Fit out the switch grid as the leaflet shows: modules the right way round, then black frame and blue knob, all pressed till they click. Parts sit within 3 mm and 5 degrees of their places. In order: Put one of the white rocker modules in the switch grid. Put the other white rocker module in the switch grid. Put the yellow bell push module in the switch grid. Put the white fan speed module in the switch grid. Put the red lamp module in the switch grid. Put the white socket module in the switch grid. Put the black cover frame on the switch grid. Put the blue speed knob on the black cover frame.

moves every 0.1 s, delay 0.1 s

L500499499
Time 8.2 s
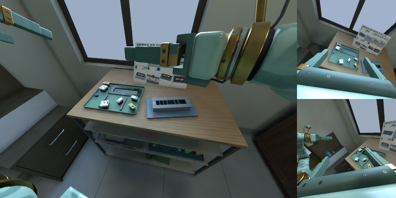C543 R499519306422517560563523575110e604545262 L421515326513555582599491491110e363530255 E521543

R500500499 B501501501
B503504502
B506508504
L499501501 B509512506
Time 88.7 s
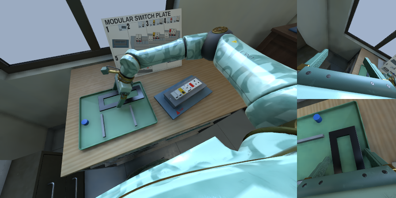C557 R456611322452586481465501593107e552544329 L375512249452555568578491562110e384526157 E477557

hold
hold
R500502499
hold
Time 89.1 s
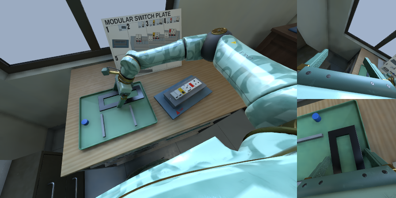C557 R456611323452586482465500594107e552545329 L375512249452555568578491562110e383526157 E477557

R500502499499499500460
R500502499499499500460
R501502498499500499460
R501502498499500499490
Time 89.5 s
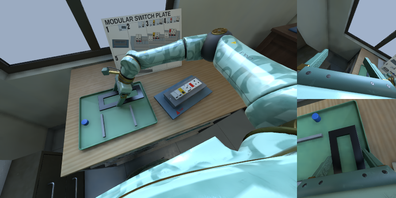C557 R456611323451585482465500594093e553545329 L375512249452555568578491562110e383526157 E477557

R501502498499500499490
R501502498499499499490
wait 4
R500492498
R500480498
R501464499500500500500
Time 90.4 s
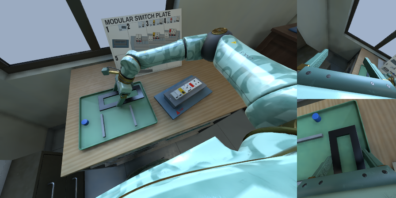C557 R456610322452586481464501593093e553544329 L375512249452555568578491562110e384526157 E477557

R506455500499503500500
R520458502495510497500
R534468505491518494500
R539482507489526490500
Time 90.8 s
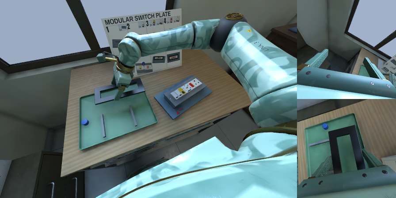C557 R460594323452586482470504595093e558535330 L375512249452555568578491562110e384526157 E477557

R537495507488530486500
R534502507490532484500e514484497
R532504508493533483500
R532504507495534482500
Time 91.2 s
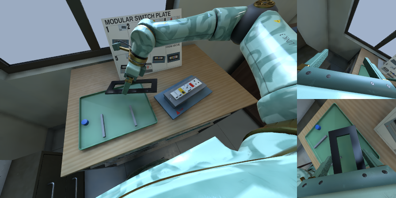C557 R473590325459590485508520598093e568529329 L375512249452555568578491562110e384526157 E477557

R532503507497534482500
R532502507500534483500
R533502506502534483500
R534501506504535484500
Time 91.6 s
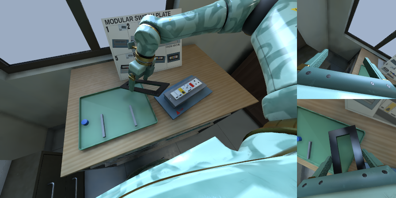C557 R487591328477597495557518580093e570522327 L375511249452555568578491562110e384526157 E477557

R534500505506535485500
R535500505508535486500
R535499504510535487500e499486497
R534498503512535488500e496487497
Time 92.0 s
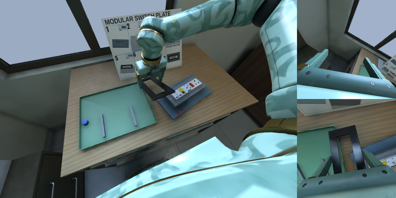C557 R503591331502600509593495535093e571517326 L375511249452555568578491562110e384526157 E477557

R534497503514534489500e497488497
R534496502515533491500e500489497
R536497500517534492500
R535497500518534495500
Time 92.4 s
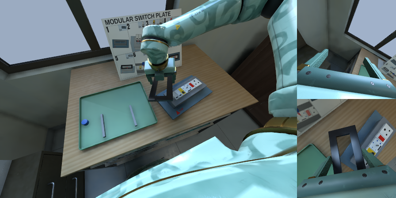C557 R515591332522596520597480490093e571512325 L375512249452555568578491562110e384526157 E477557

R536496499518533497500
R541496498519533500500
R546498499519531502500
R547502499514524503500
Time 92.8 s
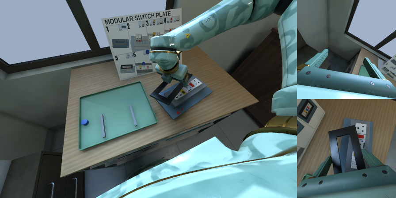C557 R533589332540587529575487435093e576511323 L376511248452555568578491562110e384526157 E477557

R545506499509516503500
R530512500504508502500
R515514500
R505510500
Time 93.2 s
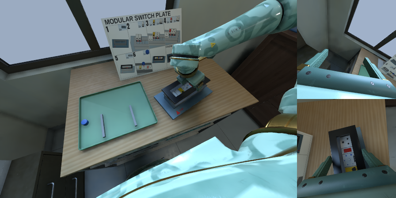C557 R550591332544585531557501418093e591514318 L375511248452555568578491562110e383526157 E477557

R501503500500500500500
R500500499
hold
hold
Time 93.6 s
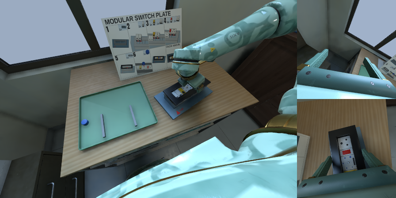C557 R551594332544584531556501417093e592516319 L376511248452555568578491562110e383526157 E477557

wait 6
R501500499502500501500
R501500499504500503500
R501501498504500504500
R501503499503500503500
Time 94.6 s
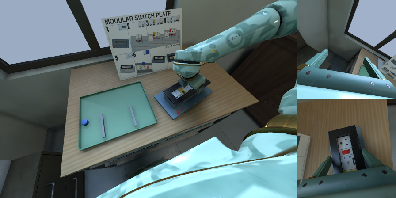C557 R551594332542584533556504417093e593516318 L376511248452555568578491562110e384526157 E477557

R500503500
R499502500
R499501501
hold
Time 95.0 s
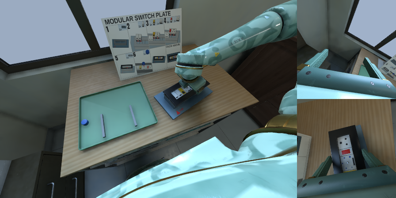C557 R551596332540584535556508418093e594518318 L376511248452555568578491562110e383526157 E477557

R499501501498500499500
R499502501497500498500
R500503501496500498500
R500504500497500499500
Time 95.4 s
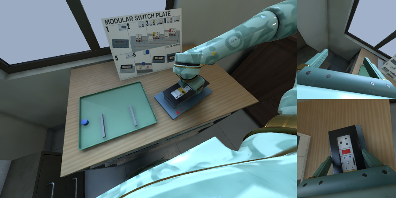C557 R551596332542584533556504417093e592517319 L376511248452555568578491562110e383526157 E477557

R500506500
R500506500
R500507500500500501500
R500509500
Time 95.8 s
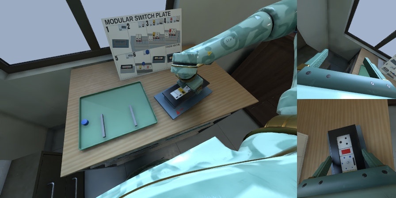C557 R551597332544584531556501417093e591518320 L375511249452555568578491562110e383526157 E477557

R500500500500500500500
R500500500499500501500
hold
hold
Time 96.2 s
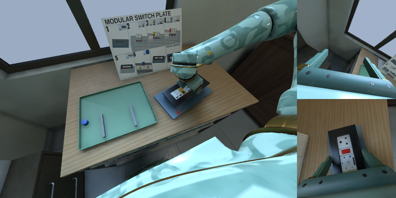C557 R551597332545584530556500417093e591518319 L376511248452555568578491562110e384526157 E477557

R500500500500500501500
hold
hold
R500496500
R501492500
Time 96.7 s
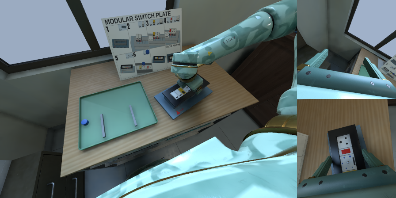C557 R551597332544584531556501417093e591518320 L376511248452555568578491562110e383526157 E477557

R501490500
R500490500
R500493499
R500497499
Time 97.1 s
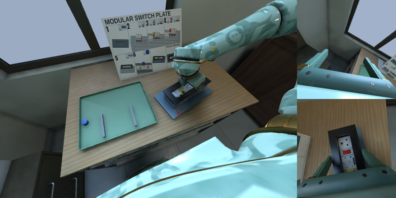C557 R551593332544585531556501417093e593516318 L376511248452555568578491562110e383526157 E477557

hold
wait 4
R501501500501500501500
R501503499502499502500
R501505498502499502500
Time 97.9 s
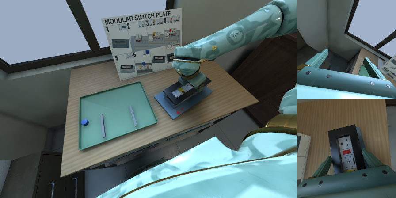C557 R551593332543585531556501417093e593516318 L376511248452555568578491562110e384526157 E477557

R501505498503499503500
R500504499
R500504499502500502500
R500503500
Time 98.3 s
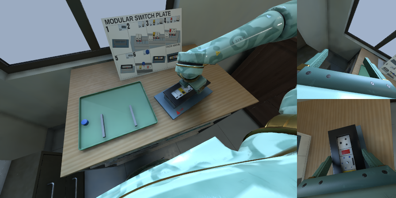C557 R551595332540585535557506418093e595518317 L376511248452555568578491562110e383526157 E477557

R500501501
R499501502500500499500
R499501502500500498500
R499502501498500498500
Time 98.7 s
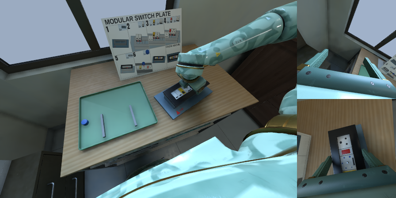C557 R551596332539585535557507418093e595518318 L376511248452555568578491562110e383526157 E477557

R500503501496500497500
R500505500497500497500
R500507500498500498500
R501509500
